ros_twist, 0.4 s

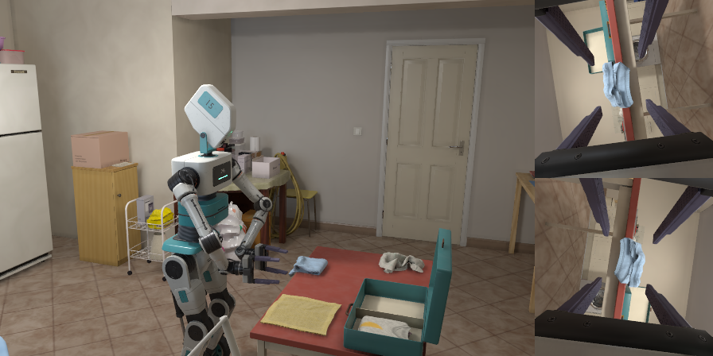R 455 -61 -11, 99 17 0, 0 0 100, 100. L 456 59 -11, 98 -18 0, 0 0 -100, 101. Base. Camera 1135 -2086 895, -33 92 -21, 94 34 0

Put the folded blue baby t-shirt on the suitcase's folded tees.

right_twist: {linear: {x: 0.079, y: 0.032, z: 0.040}, angular: {x: 0.00, y: 0.00, z: 0.00}}
right_gripper: {position: 0.122}
left_twist: {linear: {x: 0.079, y: -0.015, z: 0.040}, angular: {x: 0.00, y: 0.00, z: -0.02}}
left_gripper: {position: 0.122}
cmd_vel: {linear: {x: 0.000, y: 0.000}, angular: {z: 0.000}}
